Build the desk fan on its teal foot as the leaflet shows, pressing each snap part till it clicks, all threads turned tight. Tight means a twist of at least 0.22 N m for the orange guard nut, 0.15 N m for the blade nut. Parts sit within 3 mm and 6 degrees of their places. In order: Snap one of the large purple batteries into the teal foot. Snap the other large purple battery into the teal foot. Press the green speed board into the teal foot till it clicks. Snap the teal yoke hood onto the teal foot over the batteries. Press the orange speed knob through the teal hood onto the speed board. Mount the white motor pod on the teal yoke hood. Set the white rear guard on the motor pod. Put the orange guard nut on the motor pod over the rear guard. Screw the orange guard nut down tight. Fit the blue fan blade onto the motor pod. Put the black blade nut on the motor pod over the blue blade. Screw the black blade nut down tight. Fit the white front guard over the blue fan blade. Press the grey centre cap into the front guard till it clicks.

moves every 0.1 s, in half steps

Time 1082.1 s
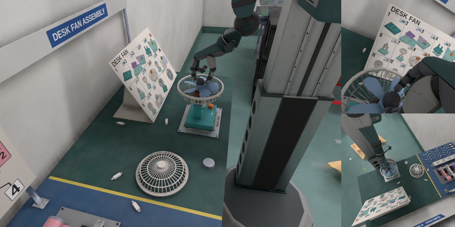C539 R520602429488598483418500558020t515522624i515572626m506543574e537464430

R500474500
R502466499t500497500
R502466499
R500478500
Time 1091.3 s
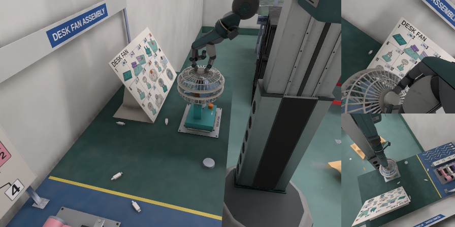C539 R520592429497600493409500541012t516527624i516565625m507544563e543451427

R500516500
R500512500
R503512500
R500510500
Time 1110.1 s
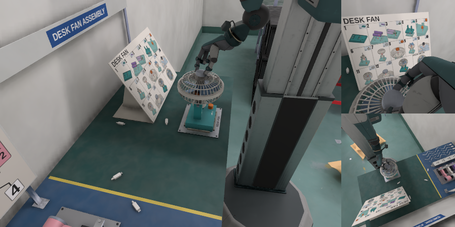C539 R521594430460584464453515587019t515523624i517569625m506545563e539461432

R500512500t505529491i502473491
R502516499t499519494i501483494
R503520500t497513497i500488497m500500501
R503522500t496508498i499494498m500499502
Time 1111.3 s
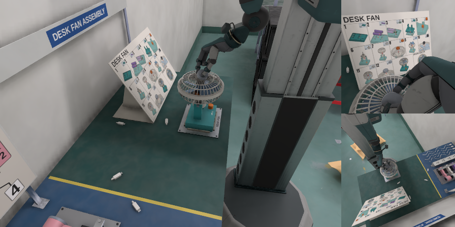C539 R520594429459584464453515587013t521526624i516565625m506544570e539462432

hold
R500500500500500500500t496505499
hold
hold
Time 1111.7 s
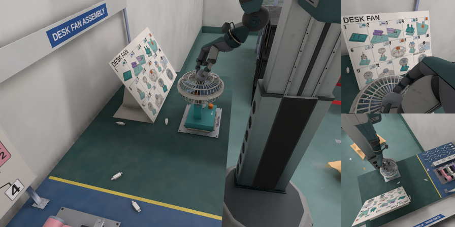C539 R520594429459584464453515587013t520526624i516565625m506544570e539462432

hold
R500500500500500500500t498504499
hold
Rt499505499i500496499
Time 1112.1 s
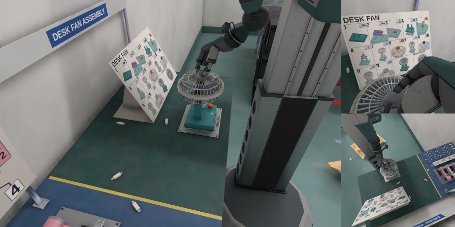C539 R520594429459584463453515587013t520526624i516565625m506544570e539462432

hold
hold
Rt499502500i500498500
Rt500499500i500501500
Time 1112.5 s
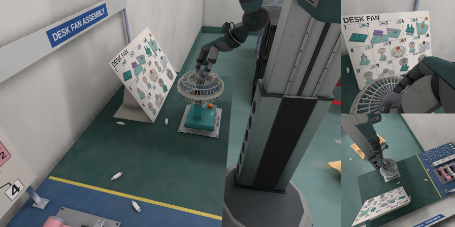C539 R520594429459584464453515587013t520526624i516565625m506544570e539462432

Rt500497500i500502500
Rt500495500i500504500
Rt498490500i500510500m500500501
Rt497492500i500510500m500500502
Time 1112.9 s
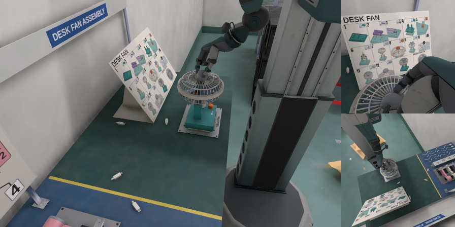C539 R520594429459584464453515587021t520521624i516570625m506544570e539462432

Rt496495500m500500502
Ri500504500m500500503
Rt498499500
hold
Rm500500501
Rt499500500
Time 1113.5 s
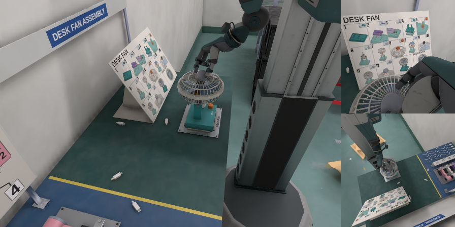C539 R520594429459584464453515587030t516515624i516578625m506543574e539462432

R501498502504500505500
R505494503507500515500
R507490502509500521500
R507488499510500522500
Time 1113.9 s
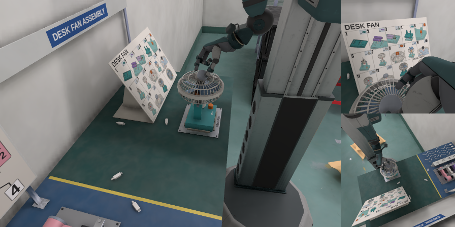C539 R521593430452581467452507587030t515515624i516578625m506543574e537466433

R504490499507500518500
R502496499503500510500
hold
R500500500500500500500
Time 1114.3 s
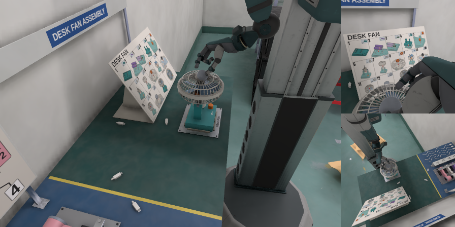C539 R521591430445578470452500588030t515515624i516578625m506543574e536470434

hold
Rt500501500
Rt500512500i500489500
hold
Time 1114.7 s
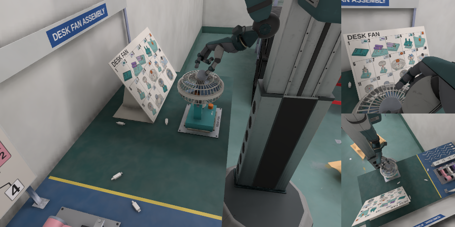C539 R521591430445578470452500588029t515516624i516578625m506543574e536470434

Rt500511500i500489500
Rt500506500i500493500
Rt501507498i501492498m500500499
Rt500503500i500497500m500501500
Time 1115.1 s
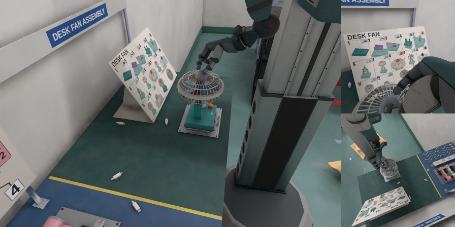C539 R521591430446578470452500588008t516530624i516563624m506543574e536470434

Rt499502501i499499501m500500501
Rm500500501
Rt500504499i500497499
Rt502518494i503482494m500500497
Rt501500500i500499500m500500499
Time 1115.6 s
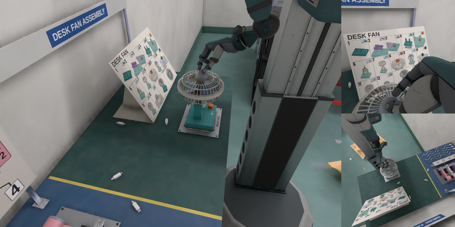C539 R521591430445578470452500588000t516537623i516557624m506544574e536470434

Rt499495501
Rt499497501i500503501
Rt500504499i501497499m500500498
Rt500498501i500502501m500500501
hold
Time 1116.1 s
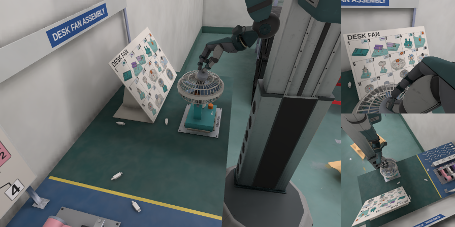C539 R521591430446578470452500588000t516536624i517558624m506544573e536470434

Rt499496501i499504501
Ri499501500
R500504500
R500508500
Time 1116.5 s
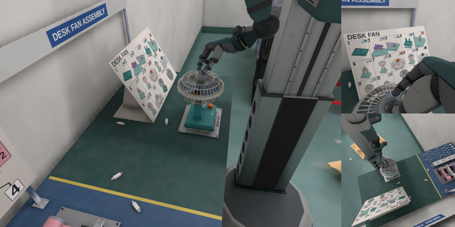C539 R521592430445578470452500588005t516532625i515561625m506544574e536470434

R500512500
R500518500t498500500
R498522501
R497524503t494500500
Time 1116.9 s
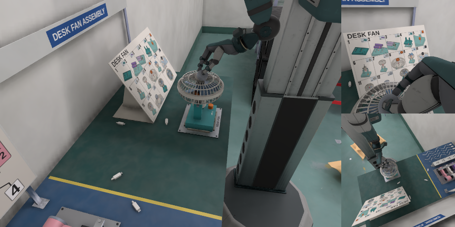C539 R522593429445578470452500588005t521532624i515562626m506544575e535472434

R497524503t492500500
Rt489501500
R498514504t487501500i500498500
R498506504t485501499
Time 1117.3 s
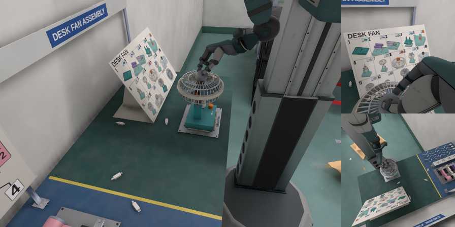C539 R521593429445577469452500588006t522532625i515563626m506544575e535473433

R498504504t484502499i500497500
R499506506t485502498i501496499
Rt485502498
Rt485503498
Rt484504498i500497499
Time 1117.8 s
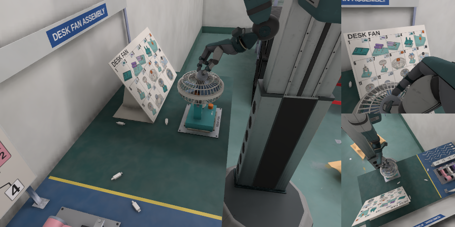C539 R521593429445578469452501588006t519531625i516561626m506544575e535472433

R503512503t483504498
R503518503
R501524504t482505497
R501528504
